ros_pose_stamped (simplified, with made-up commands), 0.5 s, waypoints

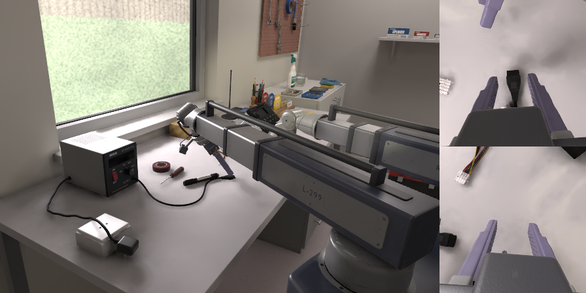R 689 25 35, 53 16 -83, -1 -98 -20, 44. L 672 156 37, -7 -57 -82, -99 13 0, 42. Camera -264 565 494, 87 -35 -35, -36 -93 3
right_pose: {position: {x: 0.6894, y: 0.0254, z: 0.0351}, orientation: {x: -0.956, y: 0.034, z: -0.276, w: 0.096}}
right_gripper: {position: 0.0440}
left_pose: {position: {x: 0.6720, y: 0.1558, z: 0.0370}, orientation: {x: 0.631, y: -0.716, z: 0.199, w: 0.225}}
left_gripper: {position: 0.0420}

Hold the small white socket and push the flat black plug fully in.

right_pose: {position: {x: 0.6901, y: 0.0247, z: 0.0351}, orientation: {x: -0.956, y: 0.034, z: -0.277, w: 0.096}}
left_pose: {position: {x: 0.6715, y: 0.1543, z: 0.0180}, orientation: {x: 0.645, y: -0.731, z: 0.148, w: 0.168}}
